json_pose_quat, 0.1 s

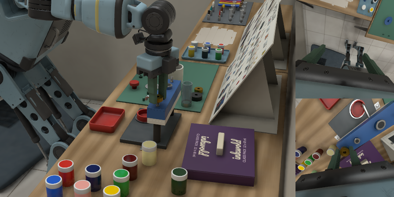R 579 -553 146, 0 0 -100, 42 91 0, 27. L 353 238 356, 0 0 -100, 0 -100 0, 110. Camera 849 -1649 703, -23 86 -45, 96 26 1
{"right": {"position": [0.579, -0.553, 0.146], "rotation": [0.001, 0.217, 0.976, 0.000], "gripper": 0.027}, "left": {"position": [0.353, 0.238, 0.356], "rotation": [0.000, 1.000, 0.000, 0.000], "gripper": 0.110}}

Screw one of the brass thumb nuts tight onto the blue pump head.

{"right": {"position": [0.579, -0.553, 0.141], "gripper": 0.017}, "left": {"rotation": [0.000, 1.000, 0.001, 0.000]}}
